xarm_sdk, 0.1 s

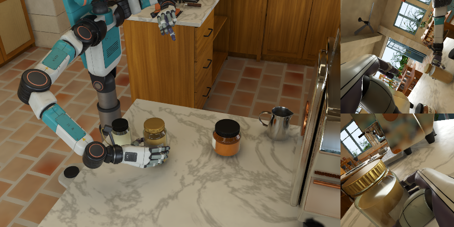R 463 -475 74, 20 92 -34, 98 -21 1, 91, tips 16 -5 122, 21 102 119, 3 99 123, -14 98 120, -28 96 101. L 379 -60 310, 47 -52 -71, 6 82 -57, 87, tips 15 4 122, 24 -98 121, 6 -99 123, -9 -32 79, -18 -32 70. Camera 877 -1378 909, -29 76 -58, 94 34 -4
right.set_servo_cartesian([462.6, -474.7, 73.9, 178.5, -70.1, 79.4])
right.set_gripper_position(829)
right.move_thumb(16.0, -5.2, 122.4)
right.move_index(20.7, 102.3, 119.4)
right.move_middle(3.2, 99.0, 123.5)
right.move_ring(-13.5, 98.4, 119.9)
right.move_little(-28.0, 96.4, 101.2)
left.set_servo_cartesian([379.4, -60.1, 309.5, -141.3, 24.6, -165.6])
left.set_gripper_position(799)
left.move_thumb(15.4, 4.0, 122.3)
left.move_index(24.0, -98.1, 120.9)
left.move_middle(6.4, -98.9, 123.1)
left.move_ring(-9.1, -31.6, 78.6)
left.move_little(-18.0, -32.0, 70.1)

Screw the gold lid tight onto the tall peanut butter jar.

right.set_servo_cartesian([455.5, -508.0, 77.4, 178.6, -70.1, 79.4])
right.set_gripper_position(850)
right.move_thumb(15.2, -11.5, 122.0)
right.move_index(21.3, 104.1, 118.4)
right.move_middle(4.3, 105.5, 123.6)
right.move_ring(-12.7, 103.3, 119.7)
right.move_little(-28.0, 101.3, 98.2)
left.set_servo_cartesian([379.4, -60.5, 309.6, -141.3, 24.6, -165.6])
left.move_thumb(15.9, 4.5, 121.9)
left.move_index(24.0, -98.2, 121.6)
left.move_ring(-8.7, -31.4, 77.8)
left.move_little(-18.2, -32.2, 69.8)
